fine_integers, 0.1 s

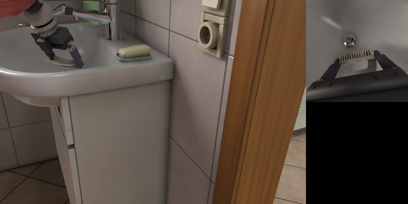R 341 462 67, 36 28 -89, 61 -79 0, 100. Camera 229 -422 341, 39 81 -44, 91 -42 2
34087,46202,6666,-27601,-9453,-6598,9969

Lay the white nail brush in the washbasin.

32755,47006,3776,-27333,-10060,-6243,8560
